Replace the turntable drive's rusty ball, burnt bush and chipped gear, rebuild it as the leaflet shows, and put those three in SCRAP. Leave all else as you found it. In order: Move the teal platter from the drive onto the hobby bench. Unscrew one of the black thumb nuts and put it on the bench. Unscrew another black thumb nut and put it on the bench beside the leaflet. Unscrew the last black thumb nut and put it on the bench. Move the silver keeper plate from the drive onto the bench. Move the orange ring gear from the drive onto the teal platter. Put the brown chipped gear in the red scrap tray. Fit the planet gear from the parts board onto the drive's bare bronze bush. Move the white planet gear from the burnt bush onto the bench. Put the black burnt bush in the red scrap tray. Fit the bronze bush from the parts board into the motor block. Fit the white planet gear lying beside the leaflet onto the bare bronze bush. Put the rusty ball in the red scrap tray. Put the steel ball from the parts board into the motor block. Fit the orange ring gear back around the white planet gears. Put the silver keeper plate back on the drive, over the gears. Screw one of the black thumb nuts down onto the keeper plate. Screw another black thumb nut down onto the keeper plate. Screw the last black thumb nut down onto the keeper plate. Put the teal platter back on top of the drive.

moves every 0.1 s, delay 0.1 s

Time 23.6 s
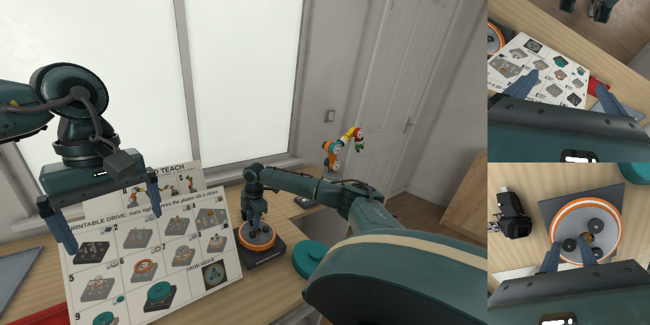C524 R509624384500600501539501408036e569567339 L447559310500600500426500433110e406520249

R500500500500561500500
R500500500500561500500
R500500500500560500500e500500500
R500501500500560500500
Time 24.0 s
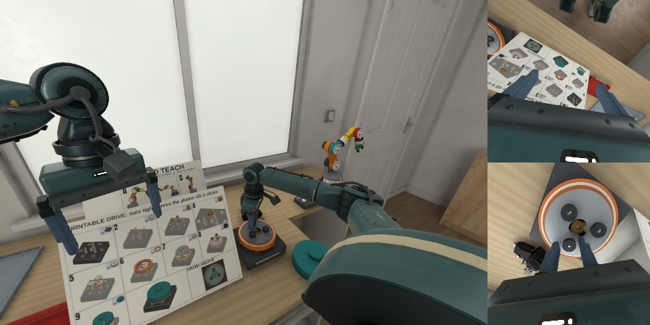C524 R509624384500600500446500416036e569568339 L447559310500600500426500433110e406520249

R500500500500560500500
R500500500500560500500
R500500500500560500500
R500500500500560501500
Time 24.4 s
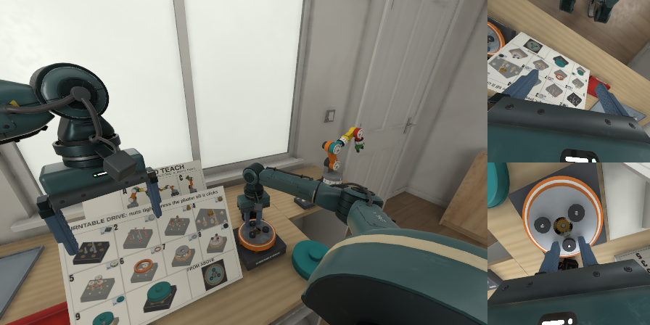C524 R508624384500600500401500486036e569570338 L447559310500600500426500433110e406520249

R500500500500557501484
R500500500500537500500e500498501
hold
hold
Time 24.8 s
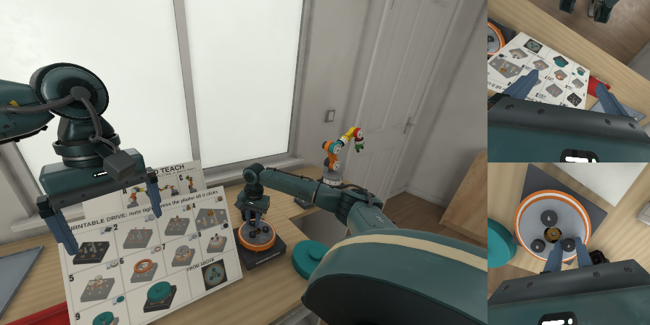C524 R508624384500600500408500540024e569570338 L447559310500600500426500433110e406520249

R500499500500496500500
R500499500500476500495
R500499500500454500500
R500499500500442500500
